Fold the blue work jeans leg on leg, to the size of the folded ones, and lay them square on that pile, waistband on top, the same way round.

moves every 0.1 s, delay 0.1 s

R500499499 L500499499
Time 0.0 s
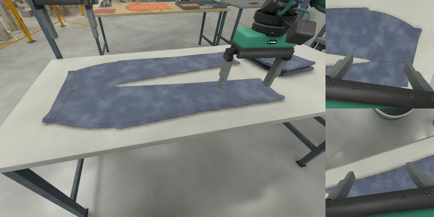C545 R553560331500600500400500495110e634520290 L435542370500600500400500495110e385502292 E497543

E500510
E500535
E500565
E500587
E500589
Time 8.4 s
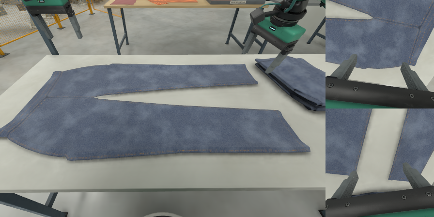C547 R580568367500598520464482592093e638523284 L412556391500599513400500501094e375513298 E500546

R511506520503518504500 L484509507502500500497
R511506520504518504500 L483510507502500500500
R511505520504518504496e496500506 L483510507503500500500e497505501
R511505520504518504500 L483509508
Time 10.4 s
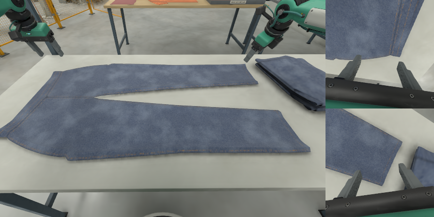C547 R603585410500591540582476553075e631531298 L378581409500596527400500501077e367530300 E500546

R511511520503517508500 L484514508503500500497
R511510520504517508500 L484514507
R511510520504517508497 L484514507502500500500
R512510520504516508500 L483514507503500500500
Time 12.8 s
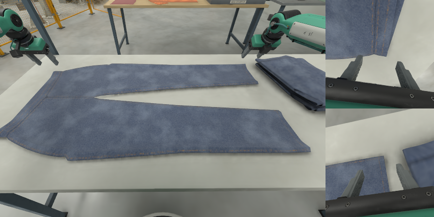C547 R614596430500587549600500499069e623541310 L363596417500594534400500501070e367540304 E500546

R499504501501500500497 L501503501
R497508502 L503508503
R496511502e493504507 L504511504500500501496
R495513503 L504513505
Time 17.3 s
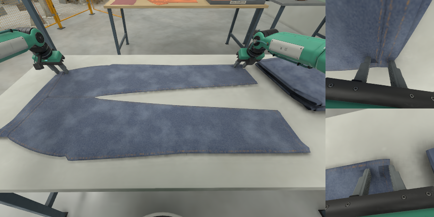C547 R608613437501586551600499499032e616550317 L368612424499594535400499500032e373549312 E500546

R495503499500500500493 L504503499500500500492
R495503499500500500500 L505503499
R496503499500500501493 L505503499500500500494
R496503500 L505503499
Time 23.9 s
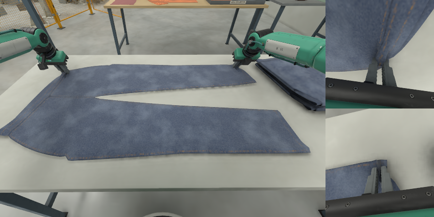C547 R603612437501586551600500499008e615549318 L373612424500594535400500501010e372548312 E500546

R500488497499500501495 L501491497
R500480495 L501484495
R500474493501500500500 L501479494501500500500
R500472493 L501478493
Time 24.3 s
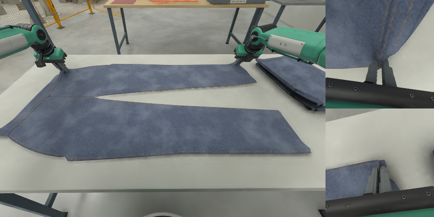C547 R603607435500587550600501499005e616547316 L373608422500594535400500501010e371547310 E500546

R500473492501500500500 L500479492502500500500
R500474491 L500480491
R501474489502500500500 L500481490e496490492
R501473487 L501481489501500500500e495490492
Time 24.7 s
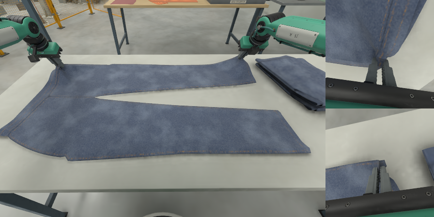C547 R603596432500586551600500499005e619541313 L373600420500593537400500501010e368543306 E500546

R501475486 L500481488502500500500e493491491
R501475485 L500482488
R500476485501500500500 L499483488501500500500
R501476484 L501484487501500500500
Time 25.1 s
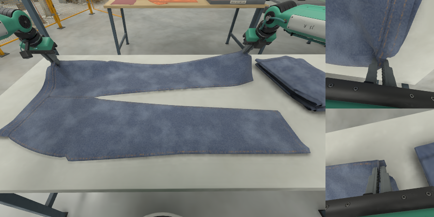C547 R603587427500585552600500499005e623535308 L373593415500592538400500501010e364539301 E500546

R501476483501500500500 L501483486502500500500
R501477482501500500500 L500483485
R501478482501500500500 L499483485502500500500
R501478482501500500500e507489487 L500484485
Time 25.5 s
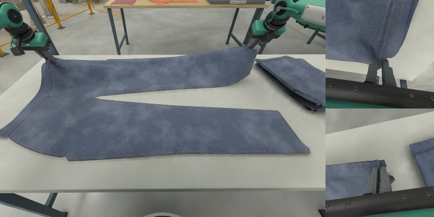C547 R603577420500584554600500499005e628531302 L373586410500591541400500501010e360537295 E500546

R501478481502500500500 L500484485501500500500
R501478481 L500485485501500500500
R501479480501500500500 L500485484e494495487
R501480479501500500500 L500486483501500500500e494494487
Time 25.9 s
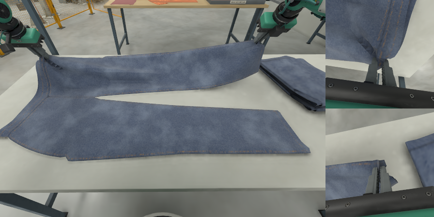C547 R603568412500583556600500500005e633526293 L373580403501590543400500501010e355534288 E500546

R501482478502500500500 L500486483502500500500
R501483477 L500487482
R501484476501500500500 L500488481501500501500
R501485475501500500500 L500490481501500501500
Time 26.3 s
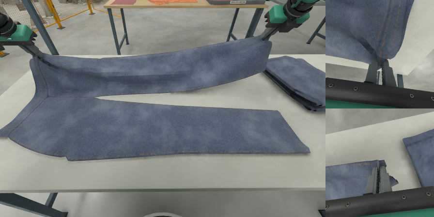C547 R603562404500582557600501500005e637525287 L373575397501590544400500501010e352534283 E500546

R501488474501500500500 L500491481502500500500
R501489474501500500500 L500492480
R501489474501500500500e509498482 L500492480502500500500
R501490473501500500500 L500492480
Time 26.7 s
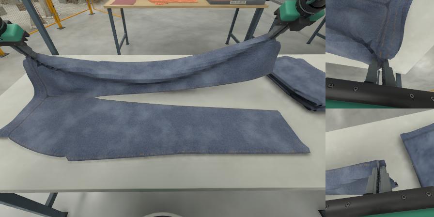C547 R603557393500581559600501500005e643525277 L373572389501588547400500501010e347536274 E500546

R501491472501500500500 L500494479502500500500
R501493473501500500500 L500494480
R501495475 L500496482501499500500e494504485
R501496478501500500500 L500496484501499500500e496502489
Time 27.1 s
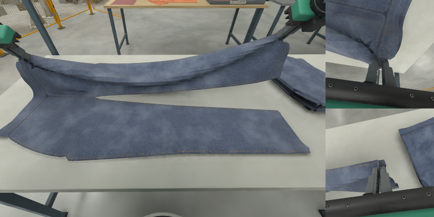C547 R603554382499580560600501500005e648527269 L373570381501587549400500501010e344539267 E500546

R502497483 L500498487
R501498488 L500498491
R501499494 L499499495
hold
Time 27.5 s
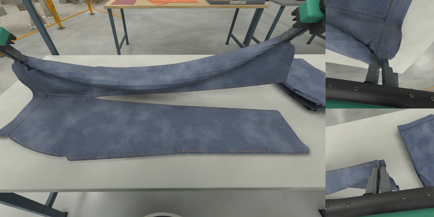C547 R603553377499579561600501500005e650528266 L373570378501587549400501500010e343540264 E500546

hold
L500498499501500501500
hold
hold
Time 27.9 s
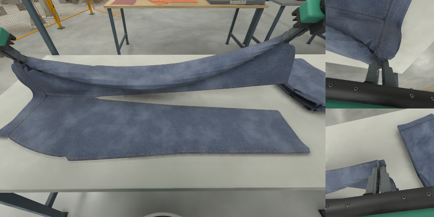C547 R603553377499580561600501500005e650528266 L373570377500587550400500501010e342540264 E500546

L500498499500500500500
hold
hold
L500499498
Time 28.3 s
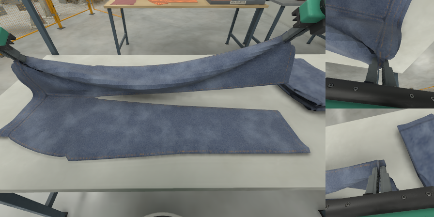C547 R603553377499580561600501500005e650528266 L373569377500587550400500501010e342540264 E500546

hold
hold
hold
hold
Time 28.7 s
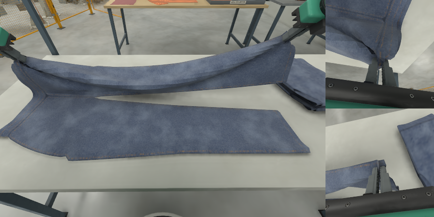C547 R603553377499580561600501500005e650528266 L373570377500587550400500501010e342540263 E500546

hold
hold
hold
hold
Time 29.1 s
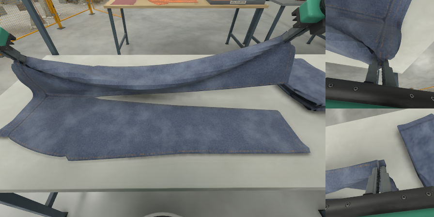C547 R603553377499580561600501500005e650528266 L373570377500587550400500501010e342540263 E500546

hold
hold
hold
hold
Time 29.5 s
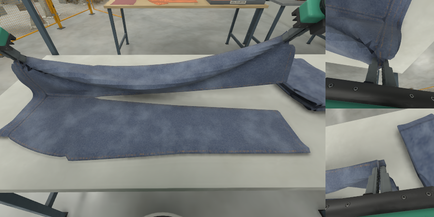C547 R603553377499580561600501500005e650528266 L373570377500587550400500501010e342540263 E500546

hold
hold
hold
hold
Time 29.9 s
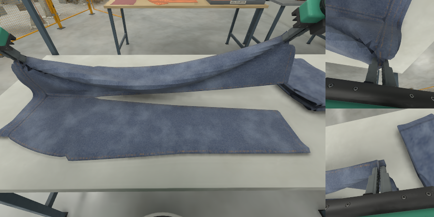C547 R603553377499580561600501500005e650528266 L373570377500587550400500501010e342540263 E500546

hold
hold
hold
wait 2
L500498500 B499500500
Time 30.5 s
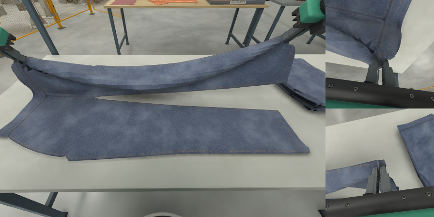C547 R603553377499580561600501500005e650528266 L373570377500587550400500501010e342540263 E500546

R501499501 L500498502 B497500500
R501498504 L500498504 B495500500
R500498506 L500498506 B493500500
R500498508 L500499508 B491500500
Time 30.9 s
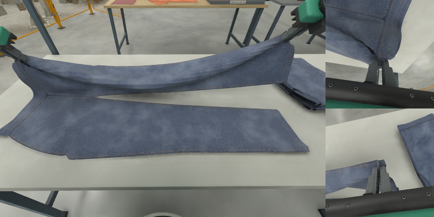C547 R603553379499580561600501500005e649528267 L373569379500587550400500501010e343540265 E500546

R501499510 L499499510 B489500500
R501498511 L500498511 B488500500
R501498512 L500498512 B487500500
R500499514 L500499514 B486500500
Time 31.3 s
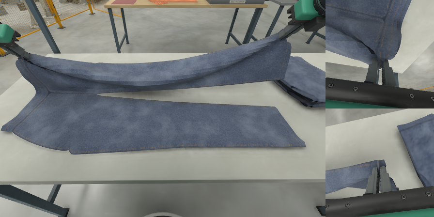C547 R603553383499580560600501500005e648527270 L373569384500587550400500501010e344538269 E500546

R500499515e491492512 L500498515 B484500500
R500499515 L500498515 B484500500
R501498514 L500498515e509491515 B483500500
R501499515 L499498515 B483500500
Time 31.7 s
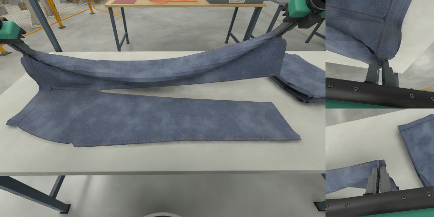C547 R603553391499580560600501500005e644524275 L373570391501587550400500501010e348535275 E500546

R501499516 L500498516 B483500500
R500498515 L500498515 B484500500
R500498514 L500499514 B485500500
R500499513 L500499513 B486500500
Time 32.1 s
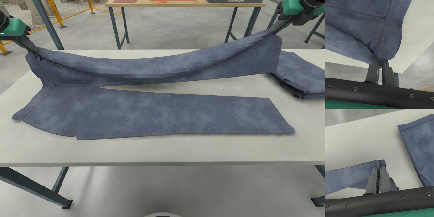C547 R603553398499580560600501500005e641523280 L373570398501587550400500501010e351533280 E500546

R501499512 L500498512 B487500500
R501498510 L500498510 B488500500
R501498508 L499498508 B490500500
R501499506 L499499506 B492500500
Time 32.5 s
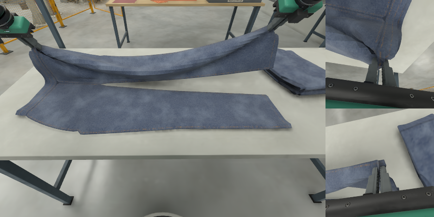C547 R603553402499580560600501500005e639523284 L373570403501587550400500501010e353533284 E500546

R501499505 L500499504 B495500500
R500499503 L500498503 B497500500
L500498501
hold
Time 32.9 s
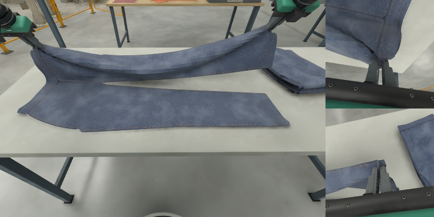C547 R603553404499580561600501500005e637522285 L373570405500587550400500501010e355533286 E500546

hold
hold
R500499499 L500499499
R500499499
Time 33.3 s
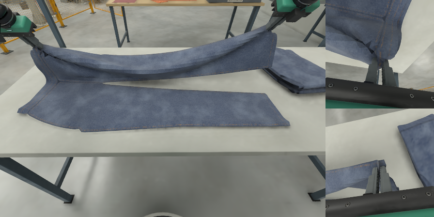C547 R603553404499580561600501500005e637522285 L373570405500587550400500501010e355533286 E500546

hold
R501499497502500500500 L500498497501500500500
R501500494503501499500 L500498495502500500500
R502501492504501499500 L499497493503500500500
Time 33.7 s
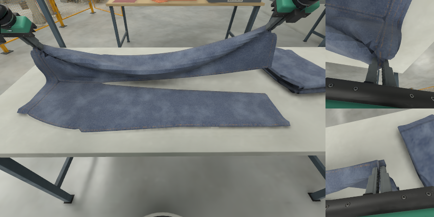C547 R603554404500579562600501500005e638523285 L373570404501586550400500501010e355533285 E500546

R502501490505500500500 L499497492503500500500
R502503488506500500500 L498498491503500501500
R502504486507500500500 L498499490504500501500
R502505486507500500500 L498499490505499500500
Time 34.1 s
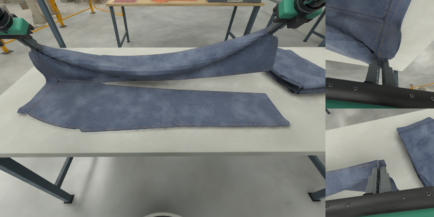C547 R603555400501574568600500499005e642525280 L373570402500584554400500501010e352534282 E500546

R503505486507500500500 L498499490505499500500
R502506487506500500500 L498498490504500500500
R502507488506500500500 L499498490504500500500
R502508488506500500500 L499499490504500500500
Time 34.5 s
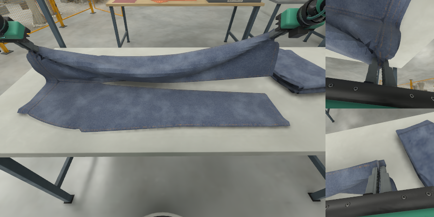C547 R604559395500566575600500500005e648531272 L372570397501580560400500501010e347538275 E500546

R502508488506500500500 L499499490504500500500
R502508488506500500500 L498500490504500500500
R502509488506500500500 L499500490504500500500
R502510489505501500500 L498501491504500500500
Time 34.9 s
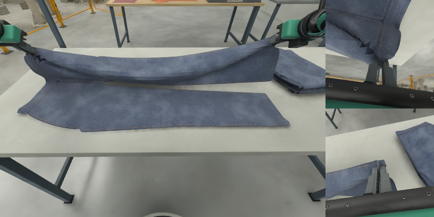C547 R604562391500560580600500500005e651535268 L372570394501577564400500501010e345540271 E500546

R502510490505501500500 L499500491504500500500
R501510490505500500500 L499501492504500501500
R502511490505500500500e506509489 L499502492503499501500
R502510492504500500500 L499502492503499500500
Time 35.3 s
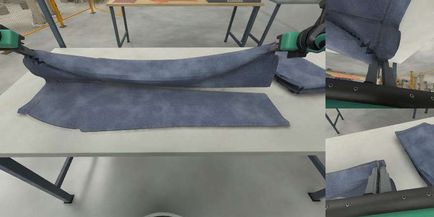C547 R604567387500554584600500500005e654540263 L371571391501573568400500501010e343543266 E500546

R501508493504500500500 L499501493503500500500
R501507495 L499501495502500500500
R501505496502500500500 L499500497
hold
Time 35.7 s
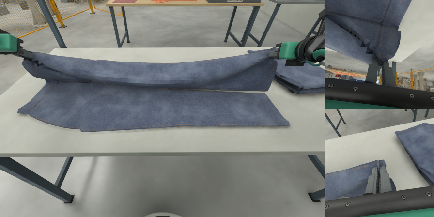C547 R605570385500551586600500500005e656544260 L371572389501571570400500501010e341546263 E500546

R501499498 L499499498
hold
hold
hold
hold
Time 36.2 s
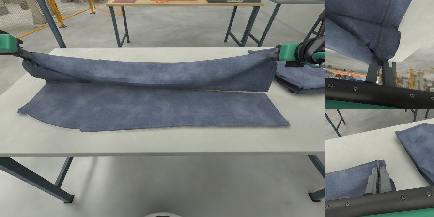C547 R605571384500550587600500500005e656545259 L371572389501571570400500501010e341546263 E500546

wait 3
R502499499500501500500 L499498499501500500500
R503498499 L498498499
R504497499 L497498499501500501500
R504497499 L496498499
R504497499 L496498499
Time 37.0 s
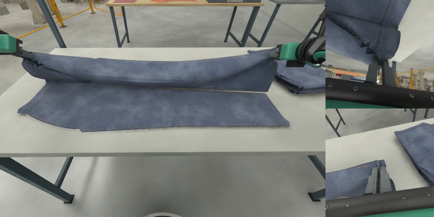C547 R606571384501550586600500499005e656545259 L370572389501570571400500501010e341546262 E500546

R504497500 L496498499500499500500
R505497500 L496498499
R505497499 L496499500
R504497499 L496499500
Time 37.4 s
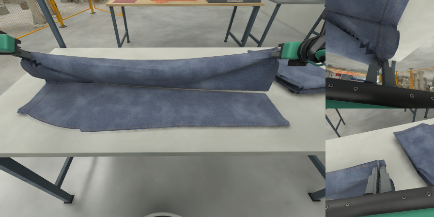C547 R607570385500550586600500499005e656545259 L369572389501570571400500501010e341547262 E500546

R504497499 L496498499
R505497499 L495498499
R506497499 L495498499
R506497499 L495498499
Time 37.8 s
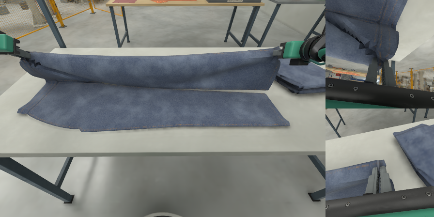C547 R608569385500550586600500500005e657545258 L368572389501570571400500501010e341547262 E500546

R506497500 L494498499
R499500499 L501499499
hold
hold
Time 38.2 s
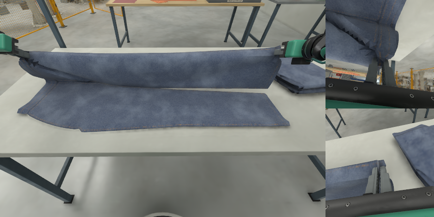C547 R608569385500550586600500500005e657545259 L369572389501570571400500501010e341547262 E500546

L498499499500500500500
R502498498
hold
hold
